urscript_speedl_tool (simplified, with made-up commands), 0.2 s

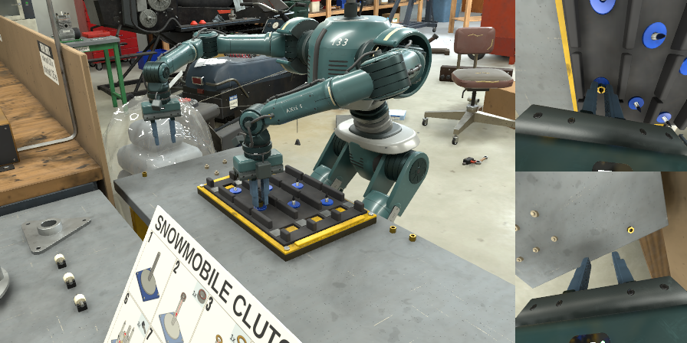R -309 483 1381, 0 100 0, -95 0 -32, 39. L -19 533 1041, 0 100 0, 93 0 36, 14. Base. Camera 585, -2 40 92, 100 5 0

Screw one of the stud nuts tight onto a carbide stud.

right: speedl(in_tool([0.000, 0.000, 0.000, 0.00, 0.00, 0.00]), a=5)
right: rq_move(164)
left: speedl(in_tool([0.000, 0.000, 0.000, -0.02, -0.02, -0.14]), a=5)
left: rq_move(240)
set_base([0.000, 0.000, 0.00])
